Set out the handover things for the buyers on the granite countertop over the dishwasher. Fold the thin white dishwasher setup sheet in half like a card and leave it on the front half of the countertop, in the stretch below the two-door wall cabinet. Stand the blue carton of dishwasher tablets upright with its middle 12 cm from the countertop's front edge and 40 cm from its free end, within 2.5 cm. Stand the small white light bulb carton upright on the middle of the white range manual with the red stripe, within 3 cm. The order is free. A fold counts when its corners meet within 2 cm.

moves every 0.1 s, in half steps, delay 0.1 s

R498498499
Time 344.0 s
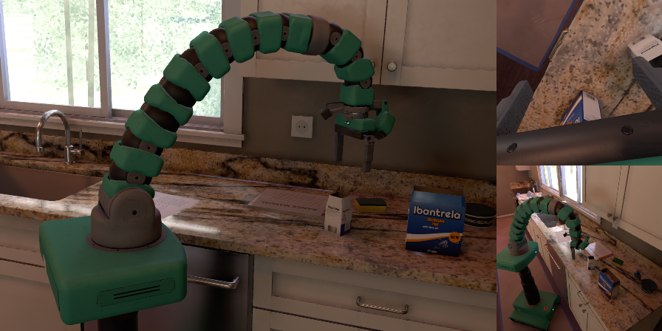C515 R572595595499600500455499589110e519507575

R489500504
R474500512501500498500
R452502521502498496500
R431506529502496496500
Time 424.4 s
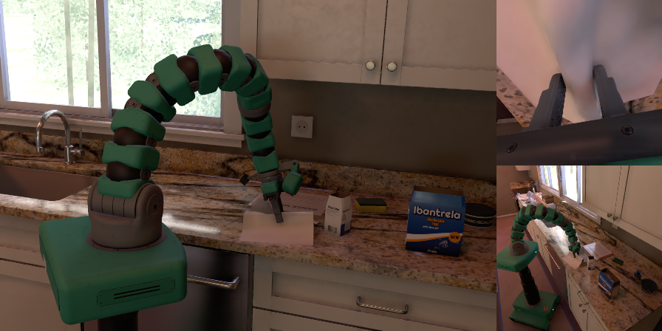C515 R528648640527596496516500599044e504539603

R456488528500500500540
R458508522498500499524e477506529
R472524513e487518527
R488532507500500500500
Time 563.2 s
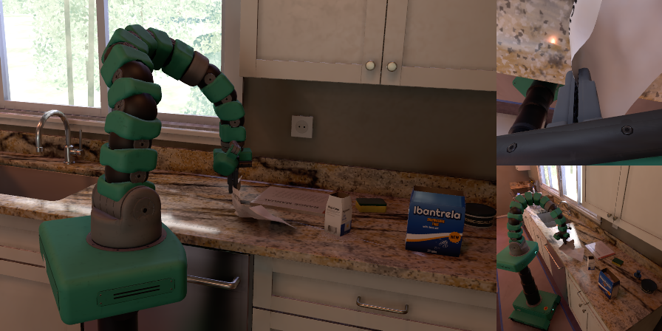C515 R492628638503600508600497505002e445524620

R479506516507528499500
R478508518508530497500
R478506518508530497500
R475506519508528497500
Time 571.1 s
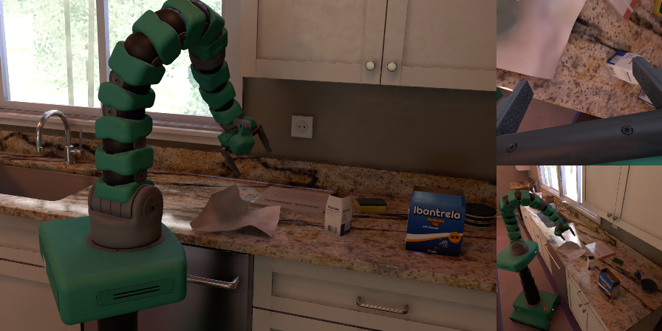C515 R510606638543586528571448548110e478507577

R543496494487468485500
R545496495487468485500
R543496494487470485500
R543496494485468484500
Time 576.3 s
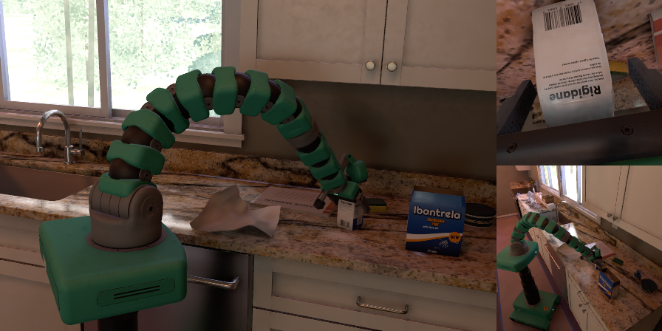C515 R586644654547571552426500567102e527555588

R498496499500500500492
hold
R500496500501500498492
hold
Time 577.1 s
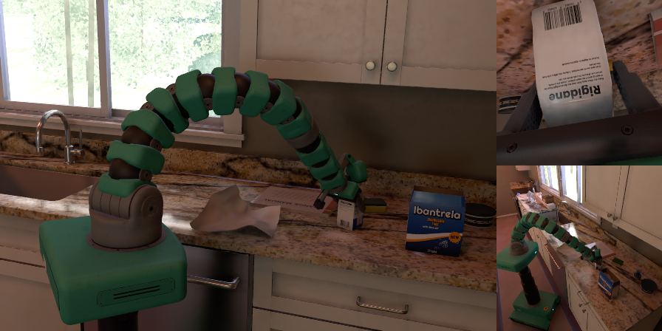C515 R586644654548571552426500567063e526555587

R498496499500500500492
hold
hold
hold
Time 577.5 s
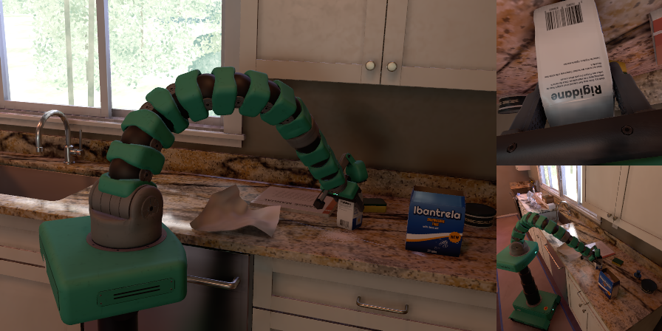C515 R586644654548571552426500567061e526555587

R500498500500500500492
hold
hold
R500480500
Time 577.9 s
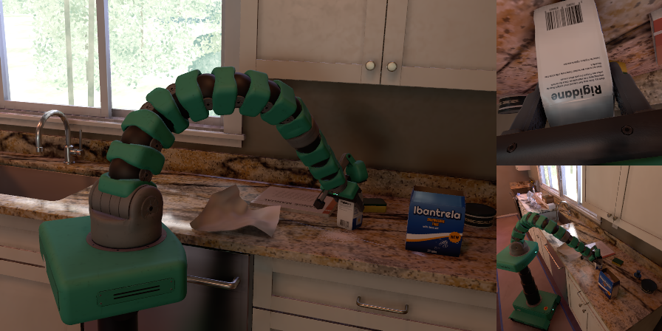C515 R586644654548571552426500567060e526555587

R497462501
R491452509500498500500
R487454518500496500500
R482458523502494501500
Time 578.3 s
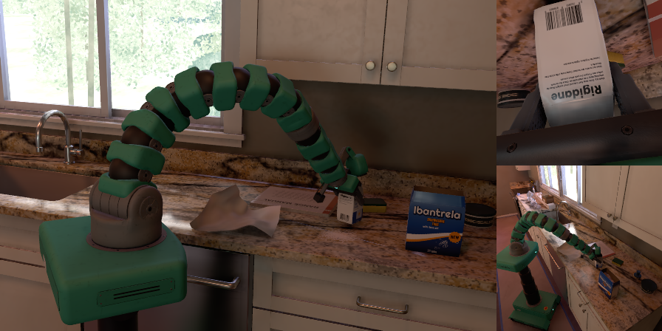C515 R586636656548571552426501567060e526546589

R468468538501490503500
R448484566499484502500e475472566
R430496591499480502500e465490577
R431494598502480501500e463496578
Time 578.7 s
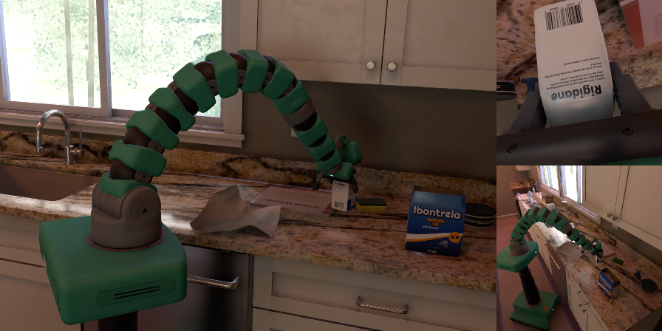C515 R578632667543571556420501560060e521540602

R436492596503478499500e459498580
R435492598503478499500e457502581
R434486599503478499500e456502579
R435484598503480499500e453502575
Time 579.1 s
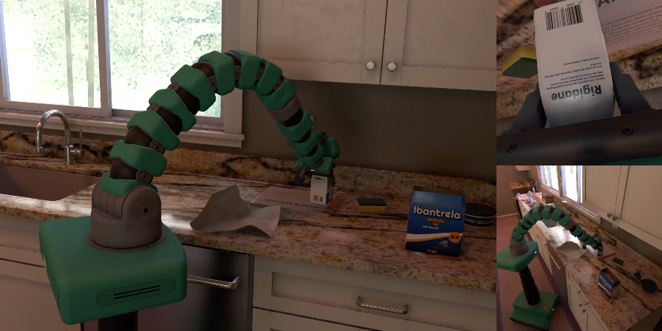C515 R566633684535571561413500550060e515541614

R439488595503480499500e456510568
R439494590502480501500
R448510575502484501500
R469532547503490499500
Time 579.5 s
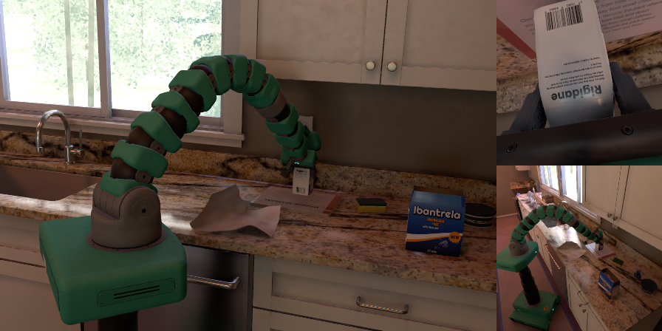C515 R551632706525571565406500535060e504545632

R486538524503494499500
R497530510
R502518501
R501506498
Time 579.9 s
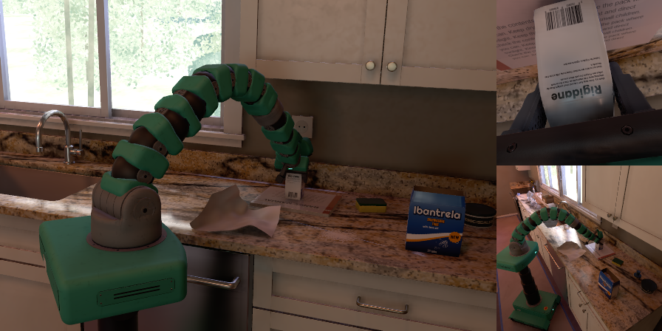C515 R548640711522571567405500531060e506551634

hold
hold
R498500499
R498500499500500500540
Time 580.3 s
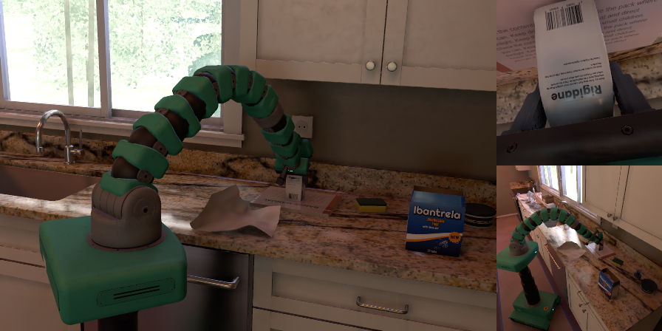C515 R548641711523571567405501532060e506551634

R498500499500500500540
R498500499499500502540
R498498499499500502514
hold
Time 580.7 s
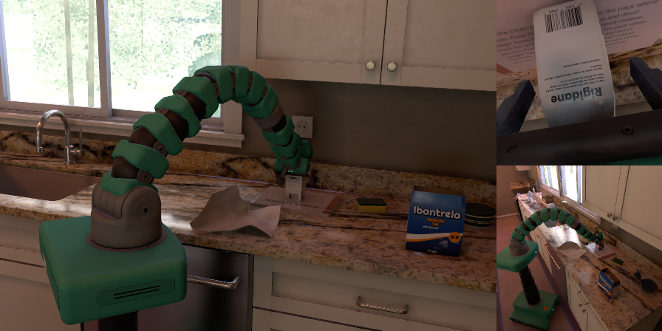C515 R548641711523571567405500532110e506551635

R500496500
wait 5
R498496499
hold
hold
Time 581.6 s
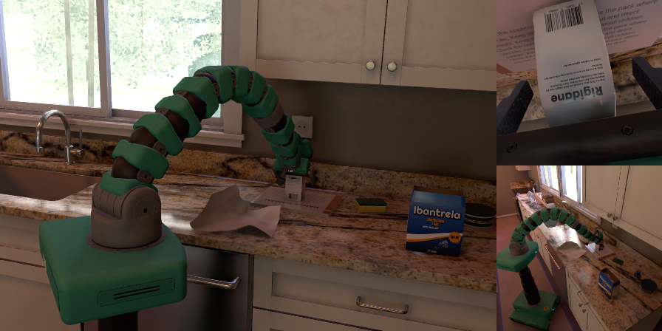C515 R548641711522571567405500532110e506551635

hold
R494486488
R490472475
R484456459
R483448443
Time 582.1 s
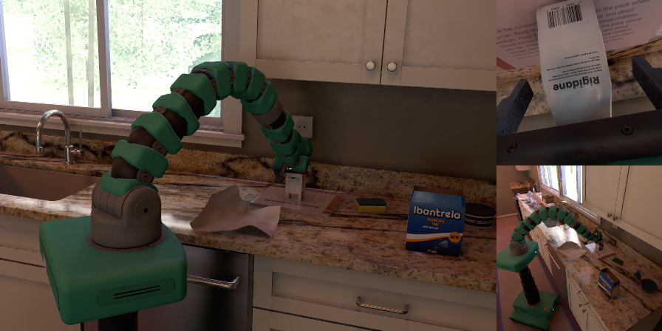C515 R546636706523571567405500532110e505545631

R483442425495500502500
R478452412489500504500
R481460402484500506500
R480470395481498507500
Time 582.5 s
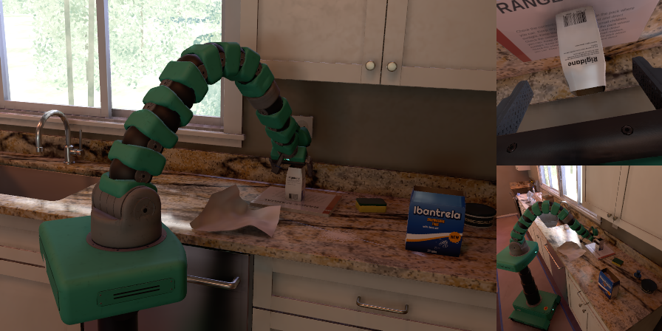C515 R543625688522575563405501532110e500531619

R479478392480498508500
R477482391480500508500
R473494390479500507500e452470475
R468500396480500506500
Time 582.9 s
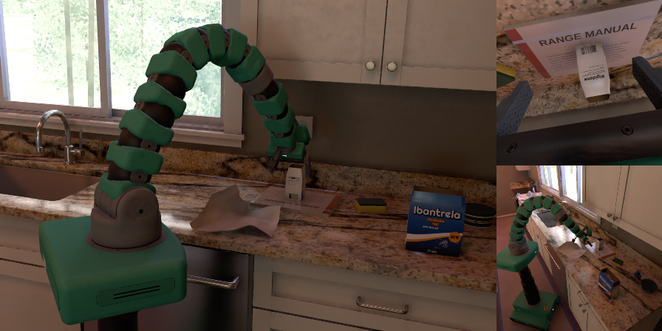C515 R537622666518583553405501531110e492521610

R460518399479500507500
R453530404481500507500
R449544418486500506500
R444554431487500505500
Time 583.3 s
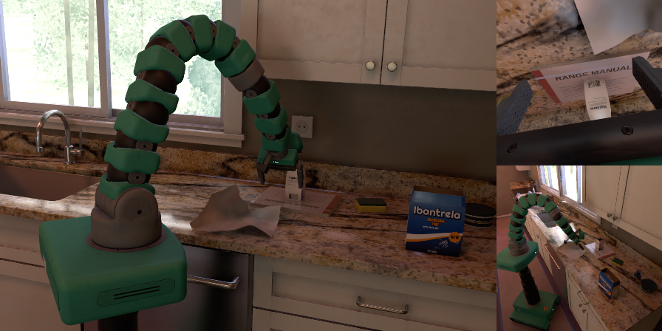C515 R528628646515589544405501531110e488519603

R446558454489500504500e511520486
R452556475e517528493
R462548486e513528502
R470534492496500503500e495522520
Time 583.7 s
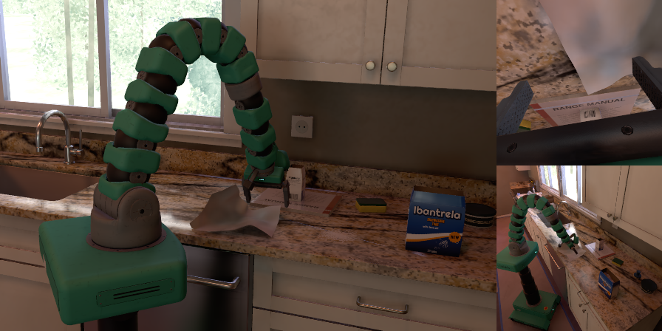C515 R517640639513591540405500531110e492524599

R484516497e490512522
R494504499e497504507
Re502502501
hold
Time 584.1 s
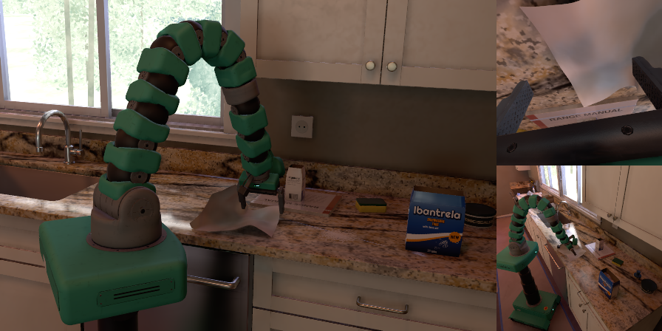C515 R516642639513591539405500531110e491525602

R497500501500500500460
R493510505501500498460
R489524513503500499460
R484538519505500498473
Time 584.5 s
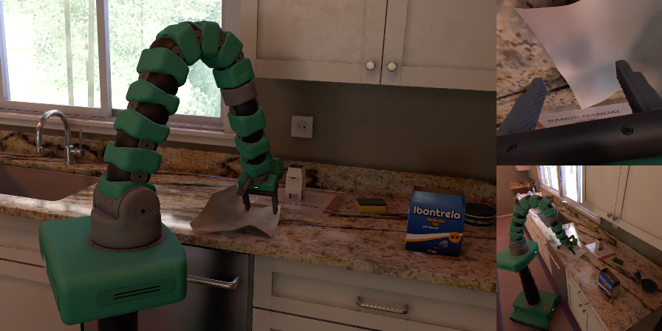C515 R514645640513591539405500531070e488528607

R480546524507500499500
R482546518505500498500
R489540510504500500500
R493530505
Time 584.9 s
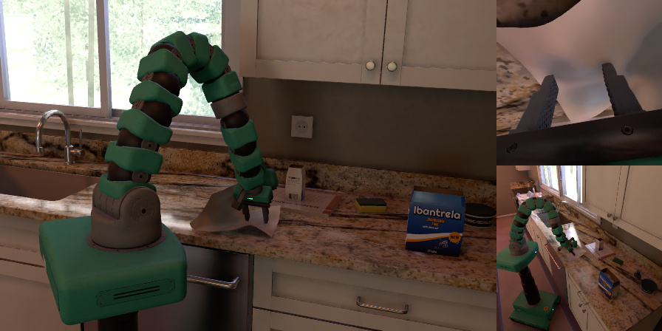C515 R512655644515589542405500532050e480540620

R496518503
R497508501
hold
hold
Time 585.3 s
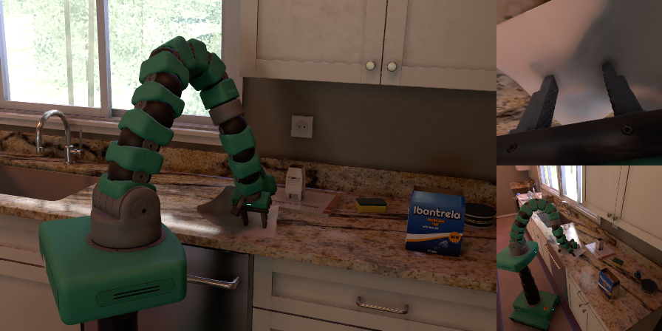C515 R511657645515589543405500532050e479543621

R512502488e516506494
R529502476501502498500e529508485
R549502463503504499500
R558502457504504497500
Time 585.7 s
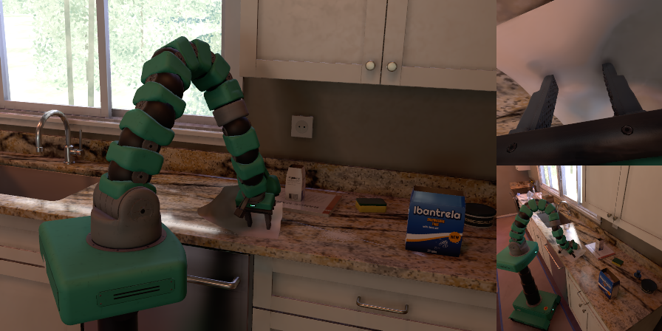C515 R517657641515588544405500533050e485543618

R563502452504504497500
R563502452503504499500
R565502452504506497500e559510460
R565502452504506497500e558510457
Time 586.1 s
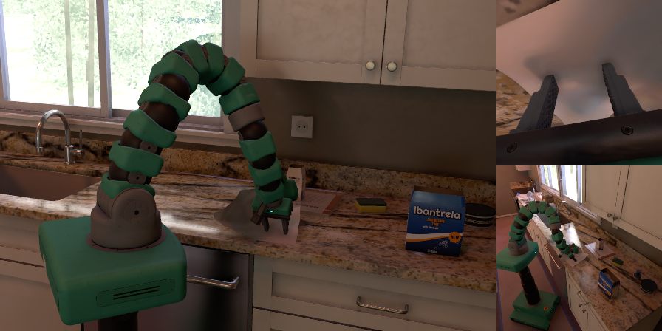C515 R530657631518587547406500535050e496545610

R565502452504504497500e557512456
R565502452504504497500
R565502453504506497500
R565502452504506497500
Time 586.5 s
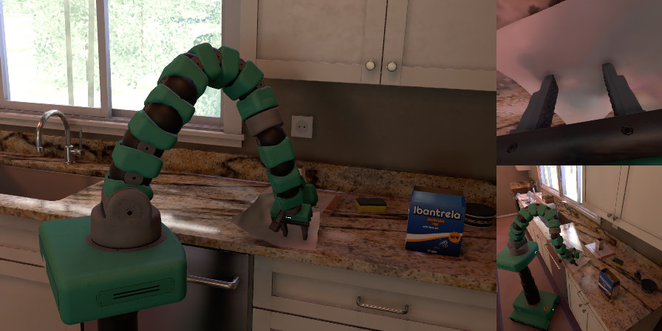C515 R544657621520585549408500538050e507546600

R565502452
R567502452504504497500
R565502453504506497500
R563502452504506497500
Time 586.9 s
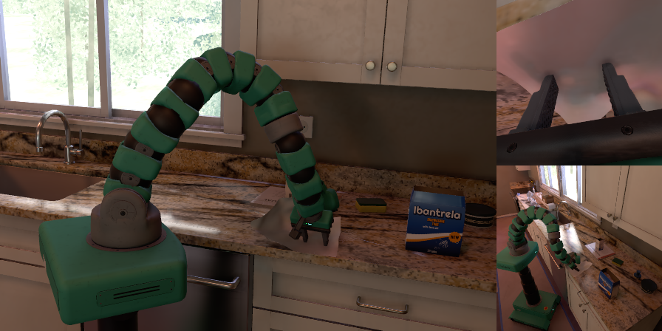C515 R558657611523583550409500541050e518548588

R565502453504506497500
R565502453
R563502452502504496500
R564502455502506496500
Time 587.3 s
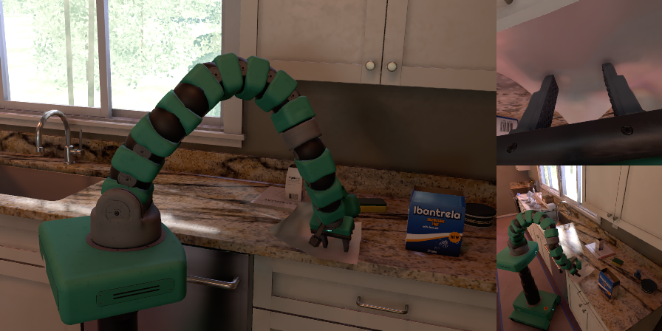C515 R571657602525582552410500543050e528550576

R552502461503506499500
R536502471
R521502484
R508502493499502497500
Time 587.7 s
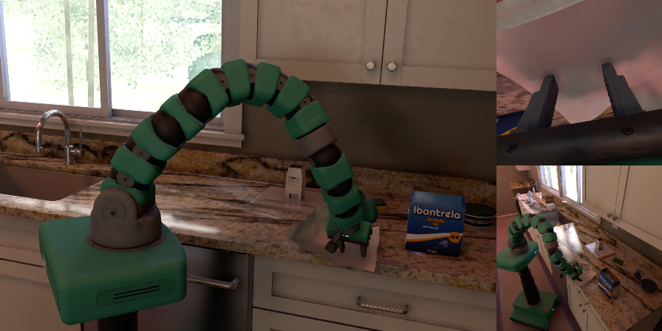C515 R579657596526581552411500545050e533551568

hold
hold
R501502498
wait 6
R497488492
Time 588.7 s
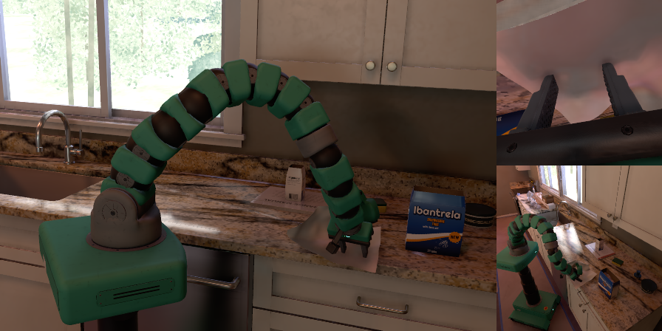C515 R579657596527581552411500546050e533551568

R494474484500500500500
R487456472504502502500
R482450463509504504500
R481462460518508509500
